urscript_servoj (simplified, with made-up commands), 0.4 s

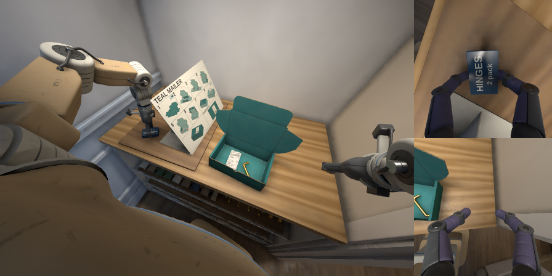R joints 136 7 -118 128 -70 -2 -74, 407 -179 245, 54 -17 -83, 7 -97 25, 47, tips 0 -32 146, 0 31 147. L joints 98 57 -129 69 -67 10 -35, 360 565 31, -9 10 -99, 74 68 0, 49, tips 0 34 146, 0 -32 146. Torso joints 522. Base. Head 32 49. Camera 86 43 568, 55 34 -76, 52 -85 0
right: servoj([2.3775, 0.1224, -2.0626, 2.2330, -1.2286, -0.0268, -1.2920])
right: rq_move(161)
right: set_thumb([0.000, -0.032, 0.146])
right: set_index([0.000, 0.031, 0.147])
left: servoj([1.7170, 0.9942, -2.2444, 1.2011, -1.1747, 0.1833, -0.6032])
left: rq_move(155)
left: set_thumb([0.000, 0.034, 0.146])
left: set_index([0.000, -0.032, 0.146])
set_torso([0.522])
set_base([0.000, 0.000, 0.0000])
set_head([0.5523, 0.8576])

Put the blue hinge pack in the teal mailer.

right: servoj([2.3784, 0.1222, -2.0617, 2.2354, -1.2291, -0.0266, -1.2894])
right: rq_move(160)
right: set_index([0.000, 0.032, 0.147])
left: servoj([1.8995, 1.1793, -2.2200, 1.5079, -1.3248, 0.0742, -0.5940])
left: rq_move(185)
left: set_thumb([0.000, 0.023, 0.144])
left: set_index([0.000, -0.017, 0.143])
set_base([0.000, 0.000, 0.0004])
set_head([0.5505, 0.8572])
